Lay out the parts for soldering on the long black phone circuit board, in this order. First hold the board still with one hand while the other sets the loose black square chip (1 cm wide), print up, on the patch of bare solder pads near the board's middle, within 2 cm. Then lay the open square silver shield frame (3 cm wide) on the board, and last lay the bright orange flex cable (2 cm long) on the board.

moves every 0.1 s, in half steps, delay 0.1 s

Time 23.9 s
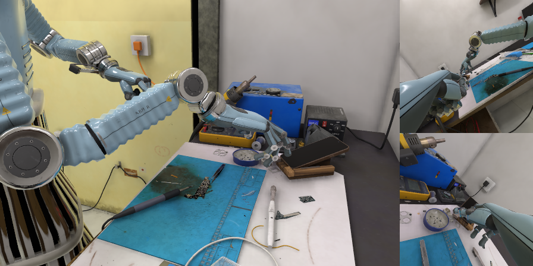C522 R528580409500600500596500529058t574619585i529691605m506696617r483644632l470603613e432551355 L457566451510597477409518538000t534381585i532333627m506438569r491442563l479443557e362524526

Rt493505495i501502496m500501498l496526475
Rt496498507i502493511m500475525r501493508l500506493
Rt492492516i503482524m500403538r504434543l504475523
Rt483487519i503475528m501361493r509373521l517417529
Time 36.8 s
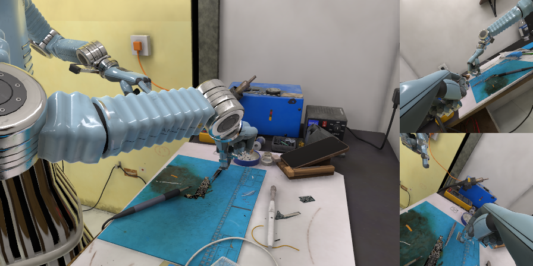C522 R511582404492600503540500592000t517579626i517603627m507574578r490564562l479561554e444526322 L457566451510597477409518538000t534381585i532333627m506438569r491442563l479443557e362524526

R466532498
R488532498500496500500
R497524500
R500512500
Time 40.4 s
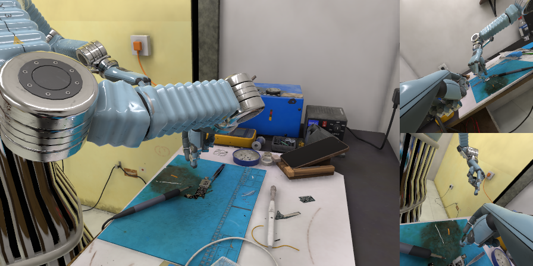C522 R492580408492600496461501592000t516571627i517606627m507569582r491563571l480561562e457525332 L457566451510597478409518538000t534381585i532333627m506438569r491442563l479443557e362524526

R470500511497464500500
R470502511497464500500
R473502511499462502500e527494533
R480502509499462502500
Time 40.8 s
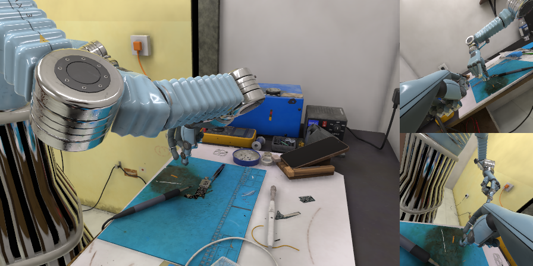C522 R485580410494600493436501577000t516571627i517606627m507569582r491563571l480561562e462525339 L457566451510597478409518538000t534381585i532333627m506438569r491442563l479443557e362524526

R484504507500468500500
R488506505500476500500
R493504502500486500500
R499500502500494500500
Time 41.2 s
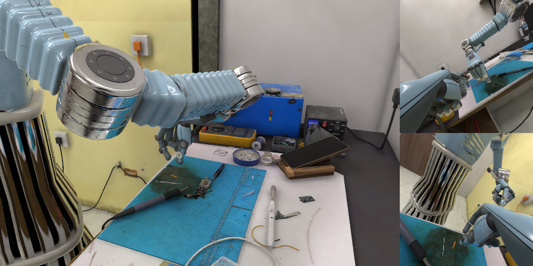C522 R482581412495599491420501559000t516571627i517606627m507569582r491563571l480561562e467524346 L457566451510597478409518538000t534381585i532333627m506438569r491442563l479443557e362524526

R500500500
hold
Rt501503500i500497500
R498504499t501505499i500498500m500500499r500500499l500500499
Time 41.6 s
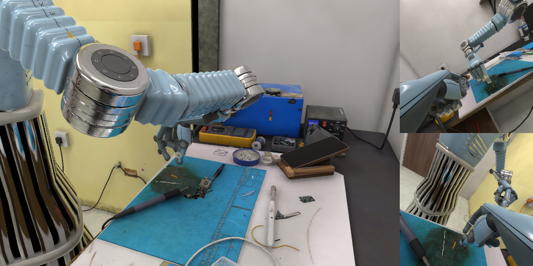C522 R481581412495599491418501557000t516571627i517606627m507569582r491563571l480561562e467524347 L457566451510597477409518538000t534381585i532333627m506438569r491442563l479443557e362524526

R497508497t500503499m501500500r500499500l501500500
R496516499
R496520499m500499501r500500501l501500501
R498522499
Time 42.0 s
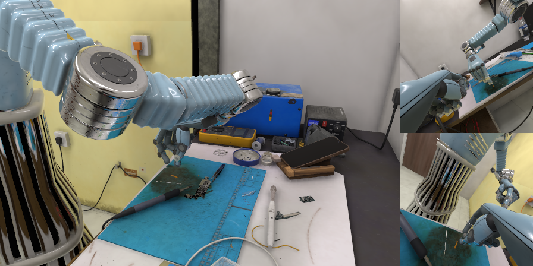C522 R481584412495599491418501557000t517574626i517605627m507570581r491563572l480561562e467525347 L457566451510597477409518538000t534381585i532333627m506438569r491442563l479443557e362524526

R500524500497502500500
R500522500
R500518500500500500500
R500514500
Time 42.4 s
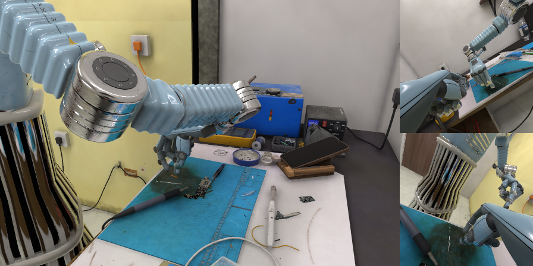C522 R481589412495599490418502558000t517574626i517605627m507569581r491563572l480561563e466526349 L457566451510597477409518538000t534381585i532333627m506438569r491442563l479443557e362524526

R500510500
hold
R500502500i499499500
hold
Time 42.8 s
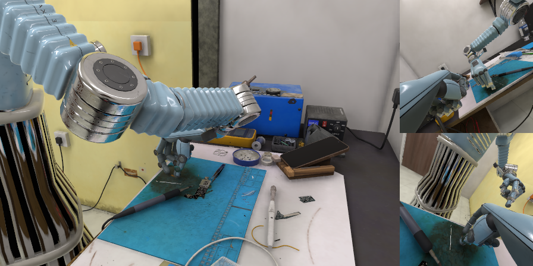C522 R481591412495599490418501558000t517574626i517604627m507569581r491563572l480561563e466527350 L457566451510597477409518538000t534381585i532333627m506438569r491442563l479443557e362524526

hold
R500504500t499505500i500496501
hold
R500506500t500506500i501495501
Rt500502499i501495500m500499500
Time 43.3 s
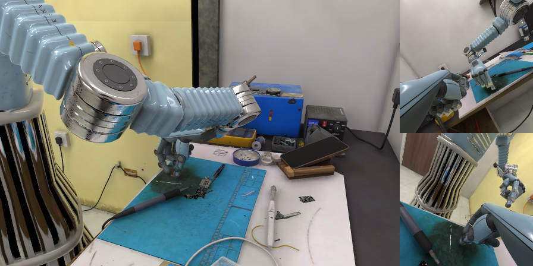C522 R481590412495599490418501558000t517574627i516604628m507570582r491563572l480561563e466527349 L457566451510597477409518538000t534381585i532333627m506438569r491442563l479443557e362524526

Rt499501499
Rt499508498i500494500
R498508499t499501499
hold
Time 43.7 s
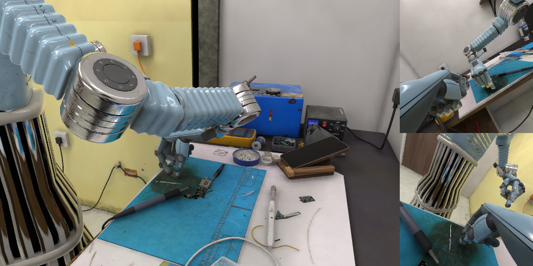C522 R481590412495599490418501558000t517575627i517601628m507570582r491563572l480561563e466527350 L457566451510597477409518538000t534381585i532333627m506438569r491442563l479443557e362524526

Rt499500499i501494500
hold
Rt499505499
hold
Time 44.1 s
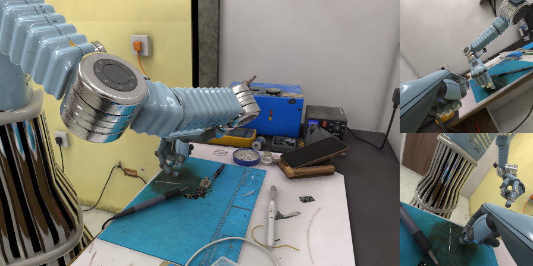C522 R481591412495599491418501558000t517575627i518597627m507569582r491563572l480561563e466527350 L457566451510597477409518538000t534381585i532333627m506438569r491442563l479443557e362524526

hold
R502508494500500500500t499501500i500499500
R502508494500502503500t499502499i500497499m500498497r500500497l500500498
R502508494500502503500m500499496r500499496l501500496
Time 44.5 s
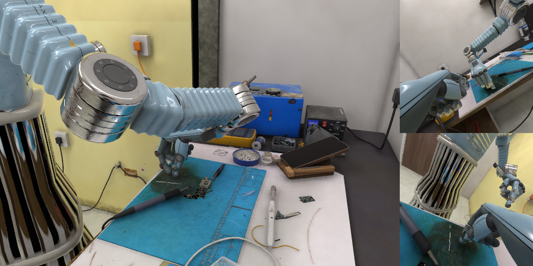C522 R481591412494599491418501558000t518577627i518597627m507571582r491563572l480561563e466527350 L457566451510597477409518538000t534381585i532333627m506438569r491442563l479443557e362524526

R501506496m500499496
Rm500499496r500500496l501500497
Rr499500496l500500497
hold
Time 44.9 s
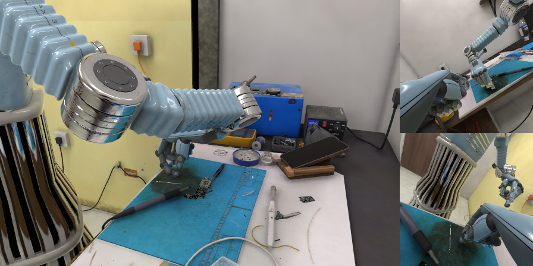C522 R481591412493599492419499558000t517577626i518597627m507571580r491562568l480561559e466527350 L457566451510597477409518538000t534381585i532333627m506438569r491442563l479443557e362524526

Rm500499496r499501497l500500498
hold
R501500496
R501490496
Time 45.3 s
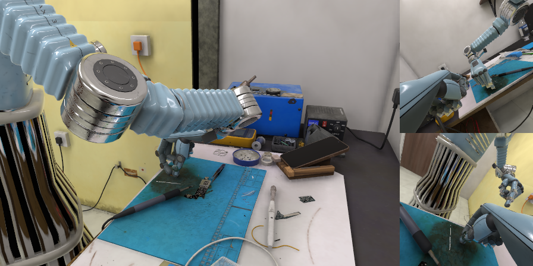C522 R481591412493599491419500558000t517577626i518597627m507571579r490563564l479561556e466527350 L457566451510597477409518538000t534381585i532333627m506438569r491442563l479443557e362524526

R500478497m500499496
R499468502t499501500
R499468502
R500472500t499502499m501498498
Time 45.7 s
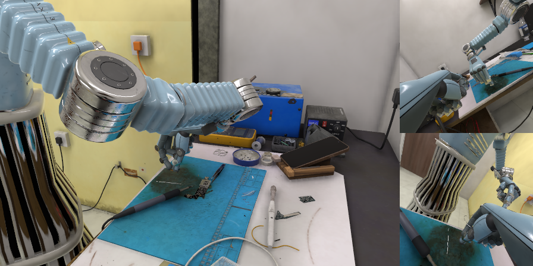C522 R481586411493599491419500558000t517576627i518596627m507571576r490563564l479561556e466526348 L457566451510597477409518538000t534381585i532333627m506438569r491442563l479443557e362524526

R500478500
R500484500r500501500
Rm500498498
Rm500498498
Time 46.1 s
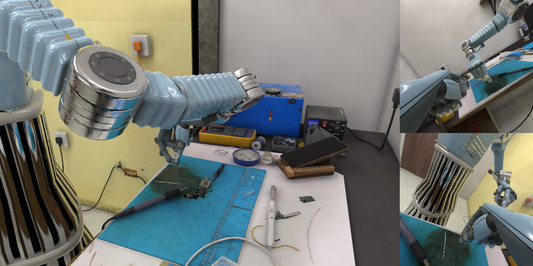C522 R481581412493599491419500558000t517575627i518596627m507570575r490563564l479561556e466525347 L457566451510597477409518538000t534381585i532333627m506438569r491442563l479443557e362524526

hold
hold
R514496483500498500500
R529494464
R547498443500498500500
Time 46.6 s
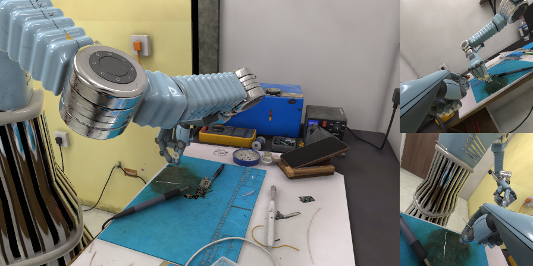C522 R482581410493599491418500558000t517575627i518596627m507570575r491563564l479561556e467524347 L457566451510597477409518538000t534381585i532333627m506438569r491442563l479443557e362524526

R556504429500496500500
R555512434
R543524447501496498500
R524534471
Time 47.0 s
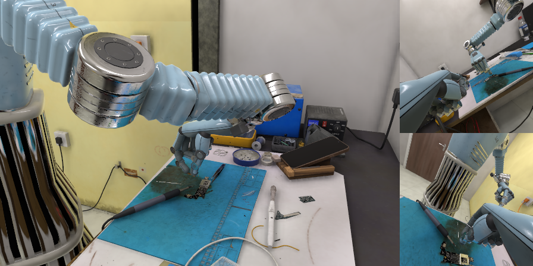C522 R493582397493599492418499557000t517575627i518596627m507570575r491563564l479561556e470520347 L457566451510597478409518538000t534381585i532333627m506438569r491442563l479443557e362524526

R507536488
R501526498498498499500
R500514500
R499508502
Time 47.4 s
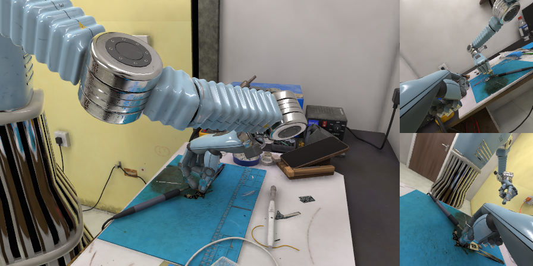C522 R496589392493599492417499555000t517575627i518596627m507570575r491563564l479561556e471521351 L457566451510597478409518538000t534381585i532333627m506438569r491442563l479443557e362524526

R500506500
hold
hold
hold
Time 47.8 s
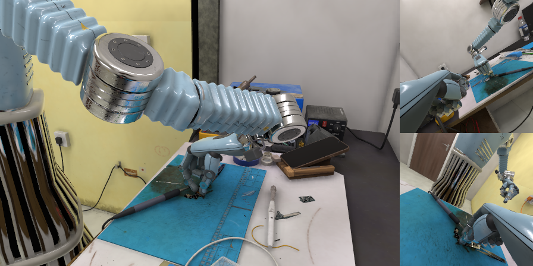C522 R496590393494599492416499555000t517575627i518596627m507570575r491563564l479561556e472521352 L457566451510597477409518538000t534381585i532333627m506438569r491442563l479443557e362524526

Ri500499500m500498499r500500501l501500501
Rt499500500i499503500m500499501r500500503l501500502
Rt499498500i499508500m500500503r500498505l500501503
Rt499497500i498509500r500499505l500501503
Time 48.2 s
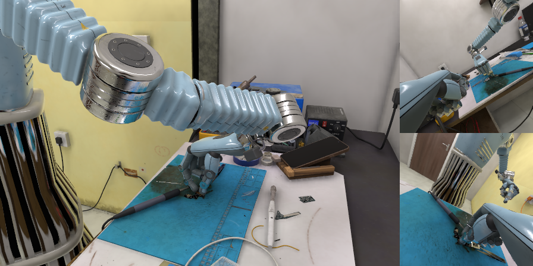C522 R496590393494599492416499555000t517575627i518597627m507570576r491563566l479561557e472521352 L457566451510597477409518538000t534381585i532333627m506438569r491442563l479443557e362524526

Ri499506500m500500503r500500503l501500502
Ri499503500r500501502l501500502
Ri500502500m500500502r500501502
Rm500500502l501500502
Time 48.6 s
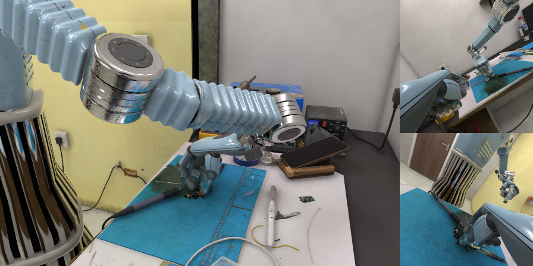C522 R496590393494599492416499555000t516572627i516605627m507570579r491562571l479562560e472521352 L457566451510597477409518538000t534381585i532333627m506438569r491442563l479443557e362524526

hold
Rm500499502l501499501
R499498502
R499496502i500499500
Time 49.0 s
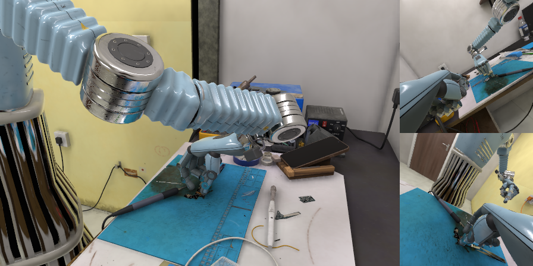C522 R496590393494599492416499555000t516572627i517606627m507569580r491563572l480561562e472521352 L457566451510597477409518538000t534381585i532333627m506438569r491442563l479443557e362524526

R498486499t500501500
R498470499
R500450500
R501432498e504472470
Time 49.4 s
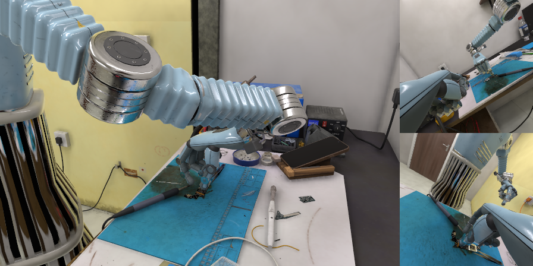C522 R496585393494599492416499555000t516572627i517605627m507569581r491563572l480561562e471520350 L457566451510597477409518538000t534381585i532333627m506438569r491442563l479443557e362524526

R505422497e510460469
R511420493e516452474
R523434485e520452488
R537460474e525458508
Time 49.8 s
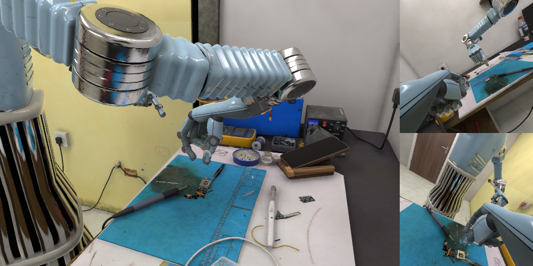C522 R498569391494599492416500555000t516572627i517605627m507569581r491563572l480561562e473512343 L457566451510597477409518538000t534381585i532333627m506438569r491442563l479443557e362524526

R541484472e523472522
R535496477
R521498487
hold
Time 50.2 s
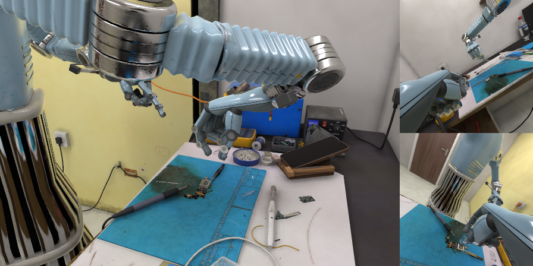C522 R506565386493599492417499555000t516572627i517605627m507569581r491563572l480561562e478506346 L457566451510597478409518538000t534381585i532333627m506438569r491442563l479443557e362524526

R501500498
hold
hold
hold
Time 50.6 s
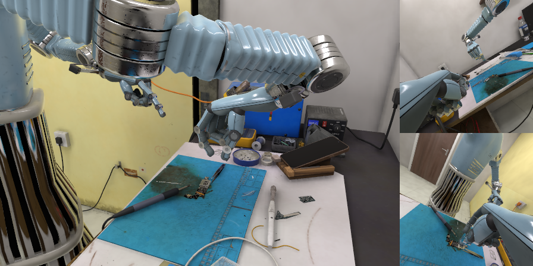C522 R507565386494599492416499555000t516572627i517605627m507569581r491563572l480561562e478505348 L457566451510597477409518538000t534381585i532333627m506438569r491442563l479443557e362524526

hold
hold
hold
hold
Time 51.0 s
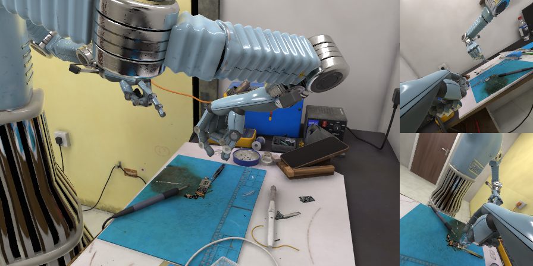C522 R507565386494599492416499555000t516572627i517605627m507569581r491563572l480561562e478505348 L457566451510597477409518538000t534381585i532333627m506438569r491442563l479443557e362524526

hold
hold
hold
hold
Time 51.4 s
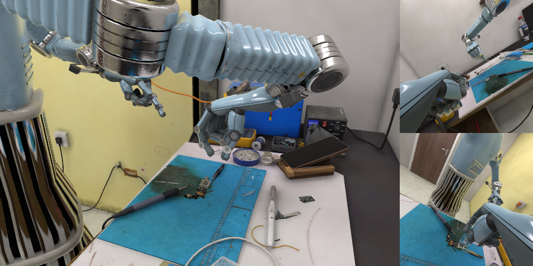C522 R507565386494599492416499555000t516572627i517605627m507569581r491563572l480561562e478505348 L457566451510597477409518538000t534381585i532333627m506438569r491442563l479443557e362524526

done
